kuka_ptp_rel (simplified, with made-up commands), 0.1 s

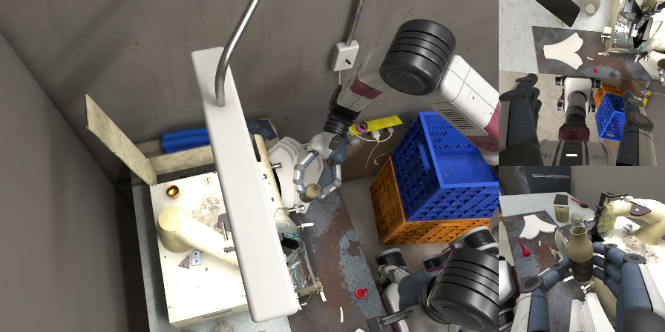R joints 144 20 -40 121 85 -83 -92, 485 -340 197, 56 72 -41, 82 -54 19, 30, tips 0 -25 145, 23 23 146, 0 23 147, -23 23 146. L joints 170 -2 45 91 -14 -73 137, 460 -13 399, 0 0 -100, 0 -100 0, 126, tips 0 76 145, 23 -74 147, 0 -74 147, -23 -74 147. Torso joints 163. Camera 725 9 1106, -11 -44 -89, -97 24 0

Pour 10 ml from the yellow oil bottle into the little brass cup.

R: PTP_REL {A1 -0.11, A2 -0.35, A3 -0.23, A4 -3.30, A5 0.76, A6 0.63, A7 2.12}
R: GRIP(15.8)
L: PTP_REL {A1 0.09, A2 0.04, A3 0.02, A4 0.08, A5 0.01, A6 0.01, A7 0.02}
